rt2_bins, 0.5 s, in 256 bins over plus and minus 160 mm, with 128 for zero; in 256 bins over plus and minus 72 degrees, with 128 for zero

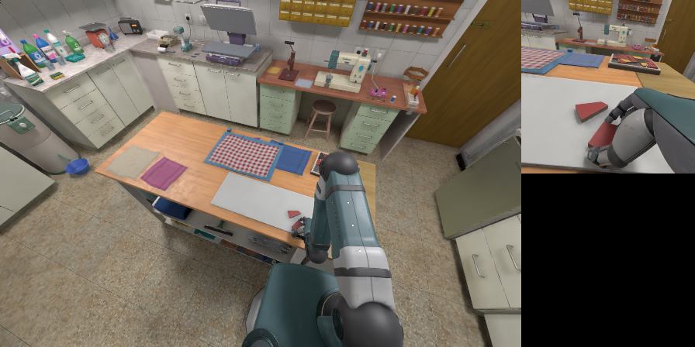R 399 142 23, 19 52 -83, 95 -32 2, 29, tips 16 16 125, 15 77 126, 6 43 74. Base. Head 19 53. Camera 10 197 914, 57 20 -80, 33 -94 0

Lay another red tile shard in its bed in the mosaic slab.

0 128 129 129 107 134 147 219 127 130 127 128 126 127 128 128 125 128 128 128 128 128
